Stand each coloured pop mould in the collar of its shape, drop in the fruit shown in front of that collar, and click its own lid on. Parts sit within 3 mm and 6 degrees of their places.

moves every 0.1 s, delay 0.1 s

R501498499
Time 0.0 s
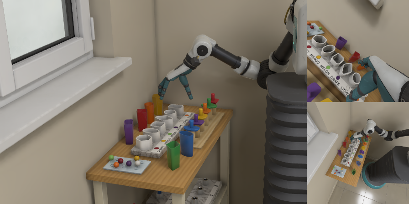C520 R518663722500600499401500515096t515488623i521606624m504606625r487607622l472604602e613647733

B500503505
B501510516
B503521533
B504531548
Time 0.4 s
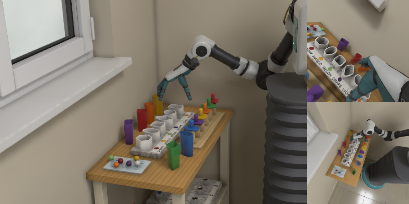C520 R516663717500600499401500512096t515488623i521606624m504606625r487607622l472604602e611647731

B504540561
B504545569
B504548574
B503547573
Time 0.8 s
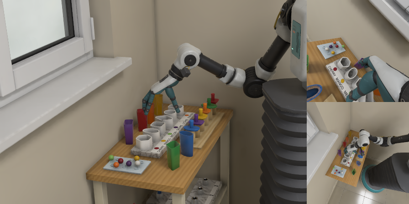C520 R502663677500600499400500495096t515488623i521606624m504606625r487607622l472604602e594647711

R502499502 B503544569
B503537559
B503530547
B502519531
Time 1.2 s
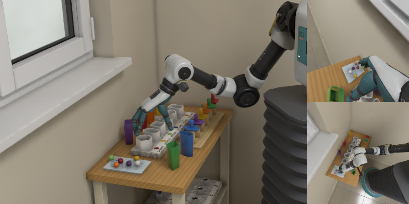C520 R496663636500600500403500476096t515488623i521606624m504606625r487607622l472604602e580647686

B501509514
hold
hold
hold
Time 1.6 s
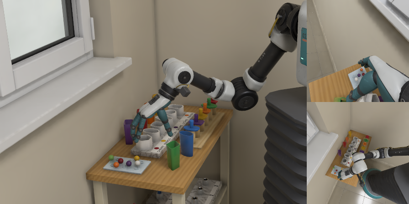C520 R495663627500600500404500472096t515488623i521606624m504606625r487607622l472604602e577647678

hold
hold
hold
hold
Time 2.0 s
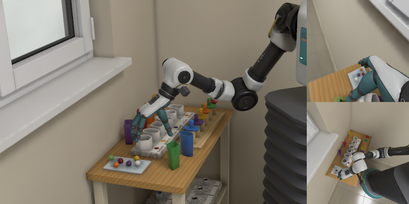C520 R495663627500600499404500472096t515488623i521606624m504606625r487607622l472604602e577647677

hold
hold
R501498499r500499500
Ri501500500m501500500r500482501l500495503
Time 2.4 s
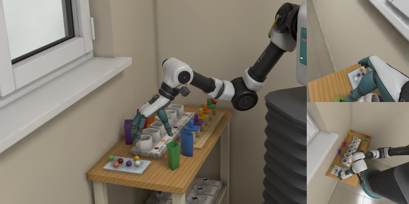C520 R495663628500600499404500472096t515488623i521606624m504606625r487607622l472604602e577647677

Ri502500500r501452490l503467506
Rm502500500r502437461l507440489
Ri502500500r502454449l507441461
Rr502480458l502468454
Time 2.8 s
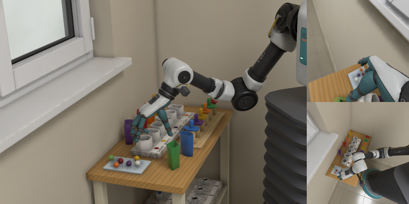C520 R495663627500600499404500472096t515488623i523605624m505606625r489548600l477557603e577647677

Rr501497482l501493468
Rl501501490
R501499499r500500495l501500495
hold
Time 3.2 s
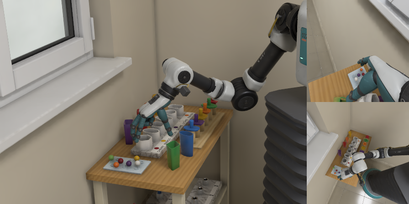C520 R495663627500600499404500472096t515488623i524605624m506606625r490540570l479539562e577647677

R502499498499500500500r500500498l500500498
R503499496497501499500r500500499
R504498495496502498500
R504498493495502498500
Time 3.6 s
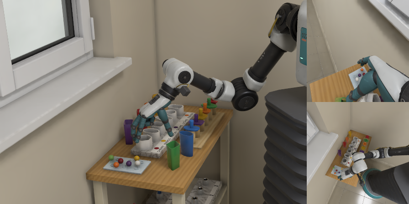C520 R496663627501600497404500473096t515488623i524605624m506606625r490540567l479539560e577647677

R505498492493502498500
R507499490491503497500
R508499489490504495500
R509498487489504494500
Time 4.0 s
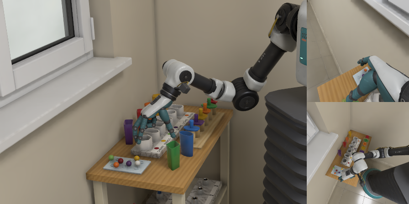C520 R498663623505599487403501477096t515488623i524605624m506606625r490540566l479539560e578647678

R509497486488505494500
R510495485486505493500
R511494484484506492500
R512493484483507491500
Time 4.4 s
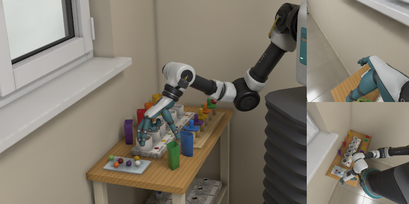C520 R501662617512594469402507482096t515488623i524605624m506606625r490540566l479539560e579648678

R513493484482508489500
R513491484482508488500
R513489483481509486500
R513487483479509485500
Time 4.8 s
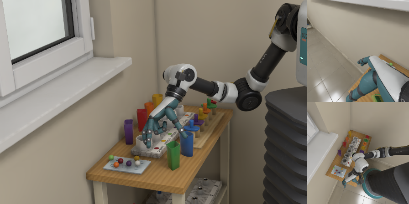C520 R507658610521581445402519490096t515488623i524605624m506606625r490540566l479539560e580648679

R513485484478510483500
R513484486478510481500
R512482488478511479500
R511480489477511477500
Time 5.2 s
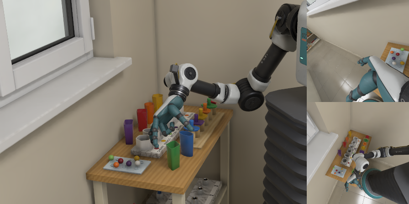C520 R512652603528554421408540495096t515488623i524605624m506606625r490540566l479539560e583649680

R510478491476511475500
R508477493476511472500
R506476496476511470500
R504475499475511468500
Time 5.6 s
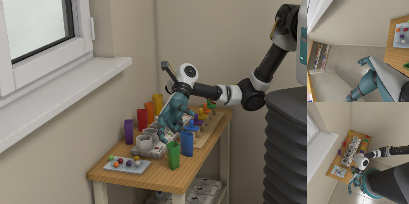C520 R515642599526515405427568491096t515488623i524605624m506606625r490540566l479539560e585649682

R503475502475511467500
R500475505475510465500
R498476508475509463500
R495477511475508461500
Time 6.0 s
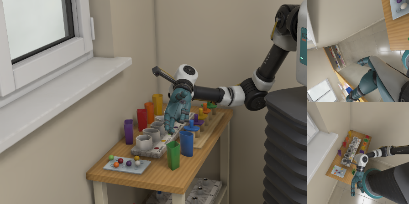C520 R515630601509472404462588471096t515488623i524605624m506606625r490540566l479539560e588650683

R493477514474507460500
R491478517473507458500
R489481519473505457500
R487482521472504456500
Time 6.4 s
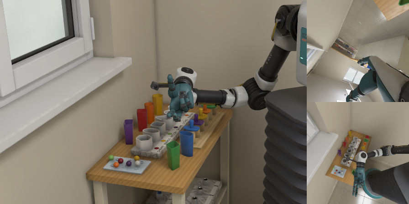C520 R510621608475445421507581441096t515488623i524605624m506606625r490540566l479539560e592650685

R486484522471502456500
R486486524470501456500
R485488525469499455500
R485490525468497455500
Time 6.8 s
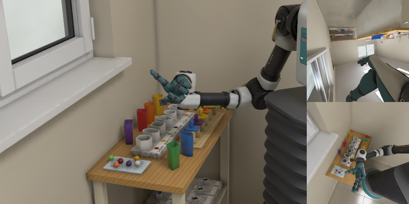C520 R503615618437445445543535416096t515488623i524605624m506606625r490540566l479539560e595650687

R486492525467496456500
R487495524466494456500
R488497523465493456500
R488500522463491456500
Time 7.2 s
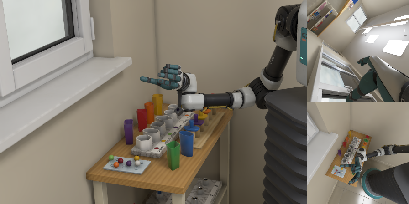C520 R496614629413471460549465420096t515488623i524605624m506606625r490540566l479539560e599650688

R489502520462490458500
R490504518461488459500
R491507516461487458500
R492509514460486458500
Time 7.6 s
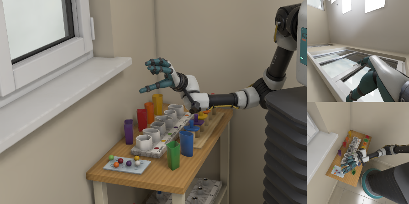C520 R491617638412501453520410460096t515488623i524605624m506606625r490540566l479539560e602651688

R493511512458486458500
R493514509457486458500
R492518504457486456500
R492522498461488457500
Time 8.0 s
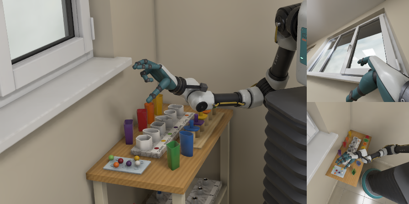C520 R489623642430514430466407515096t515488623i524605624m506606625r490540566l479539560e605651689

R493524491469490460500
R494522484481493467500
R495519481494495474500
R497517480504496480500
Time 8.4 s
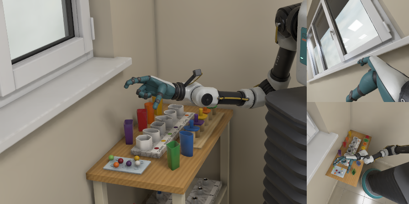C520 R487632638448517416424447537096t515488623i524605624m506606625r490540566l479539560e607652688

R499516482511496484500
R501514483515496488500
R503512486519496491500
R505511488521495493500
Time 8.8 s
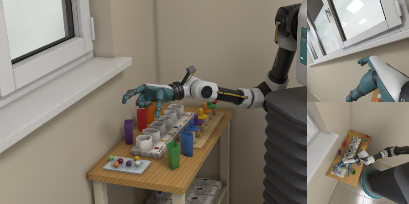C520 R487639631458539418412460526096t515488623i524605624m506606625r490540566l479539560e604653684

R506509490522494495500
R507508492522494495500
R508507495522494496500
R509507497521493496500
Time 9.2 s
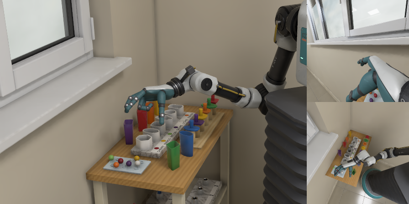C520 R490645628468564431408462508096t515488623i524605624m506606625r490540566l479539560e600654681

R510506499520493497500
R511505500519493497500
R511504501518493496500
R511503502518492496500
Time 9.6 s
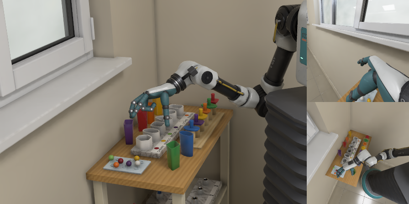C520 R494648629477582448406467489096t515488623i524605624m506606625r490540566l479539560e597654678

R512502503517492496500
R512502504515492497500
R512501504514493497500
R512500505514493497500
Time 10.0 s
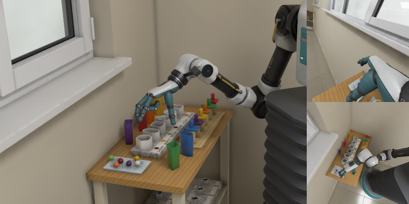C520 R499650631486593466407476472096t515488623i524605624m506606625r490540566l479539560e593654675

R512499505513493497500
R511499505511494497500
R511498504510494497500
R510498504509494497500
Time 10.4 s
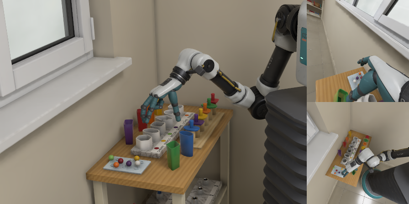C520 R504651635492598481409485461096t515488623i524605624m506606625r490540566l479539560e591654673

R510498504509495497500
R509498504508495497500
R508498503507496498500
R507498503506496498500
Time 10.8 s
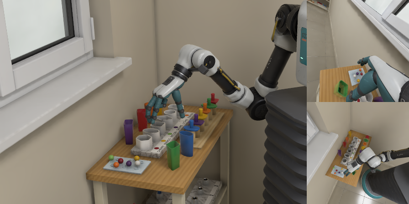C520 R508651637497600492412494453096t515488623i524605624m506606625r490540566l479539560e589654670

R506498503505497498500
R505498502504497498500
R504498501
R503498500502499499500
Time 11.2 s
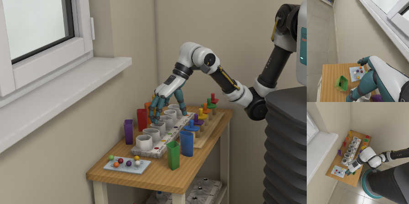C520 R510650639500600499414499449096t515488623i524605624m506606625r490540566l479539560e588654670

R502498500
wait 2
R501499499
hold
R502498498
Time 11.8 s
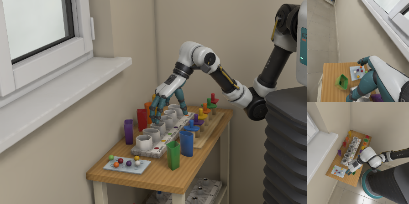C520 R510650639500600500414500449096t515488623i524605624m506606625r490540566l479539560e587654669

hold
hold
hold
R501510499500501500500t500509501i500488501m500491500
R502523499500503500500t500512501i500485501m500488500
